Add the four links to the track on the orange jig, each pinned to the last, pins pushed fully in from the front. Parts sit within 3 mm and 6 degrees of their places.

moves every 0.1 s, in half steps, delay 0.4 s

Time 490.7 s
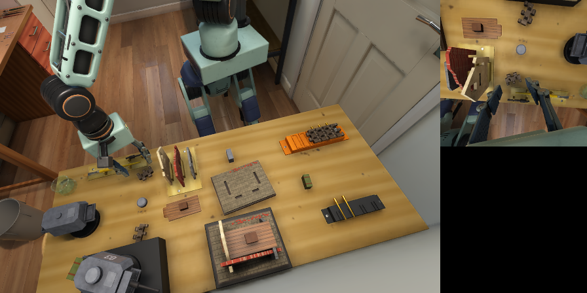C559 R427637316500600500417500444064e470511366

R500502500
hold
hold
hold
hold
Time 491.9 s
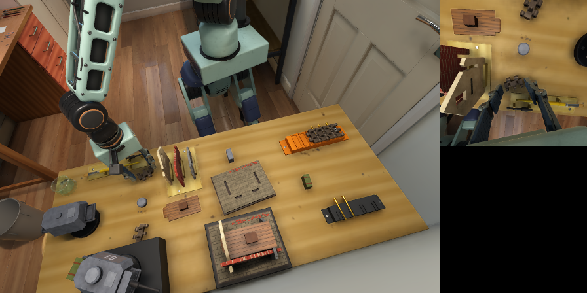C559 R427643316500600500418500443058e469513365

hold
R500500500500500500460
R500500500500500500460
R500500500500500500460
R500500500500500500460
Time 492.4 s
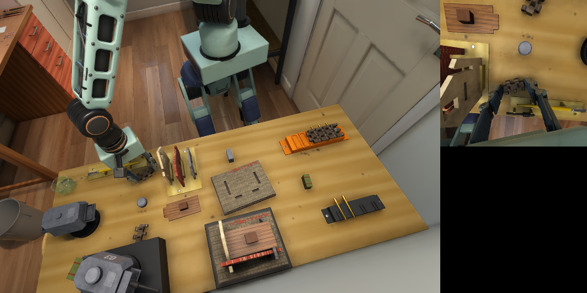C559 R427647316500600500418500443058e467515363

R500500500500500500490
R500500500500500500490
R500500500500500500490
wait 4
R500486500
R500466500
R500434500
R500408498
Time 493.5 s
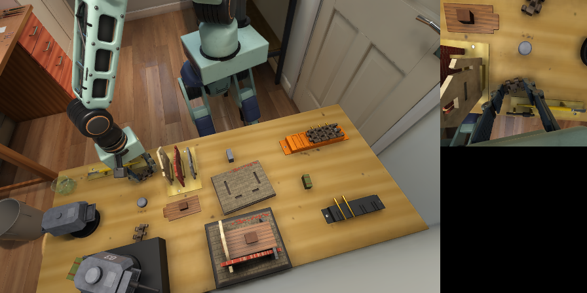C559 R427647316500600500418500443049e467515363

R500394500
R500390500
R504392501502502500500
R514400502502506500500
R535430505500516500500
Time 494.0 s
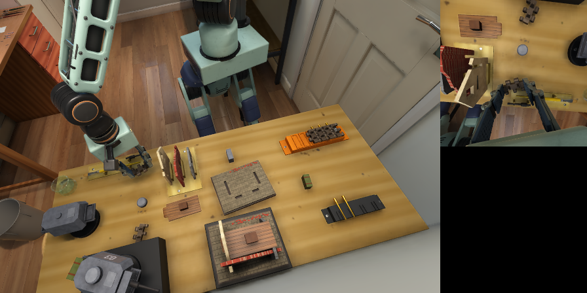C559 R427631316500600499418499443049e472506371

R560464511500526500500
R585496516500536500500
R602514517502542498500
R608522520502544498500
R608522520500544498500
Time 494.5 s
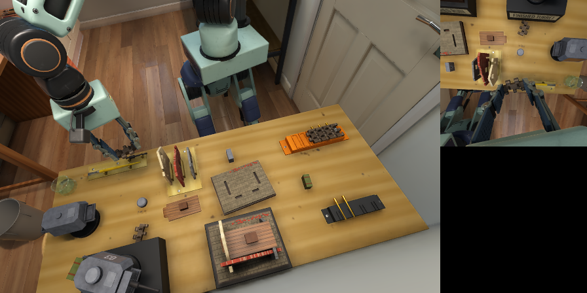C559 R431608317500600500415499448049e477499381

R608522520500546498500
R608522520500546498500
R608522518500546500500
R606520519500546500500
R608522520502546498500
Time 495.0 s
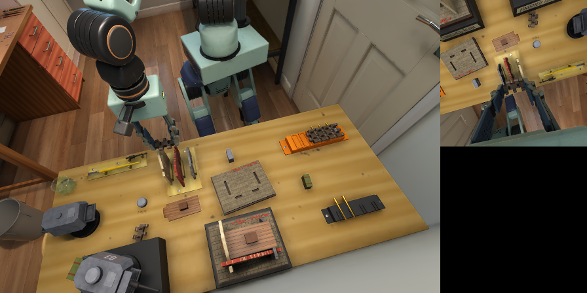C559 R458611322500600500401500483049e488494390

R608522520500546498500
R608522520500546498500
R608520520500546498500
R608520518500546498500
R608522520500546498500
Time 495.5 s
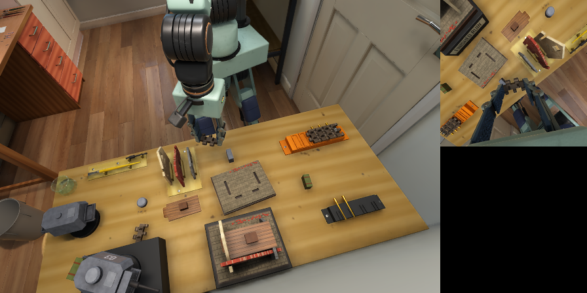C559 R487617328499600500403499526049e496492396

R608522520500546498500
R606520521500546498500
R608520518500548498500
R608522518500548498500
R606522519500546498500e563520501
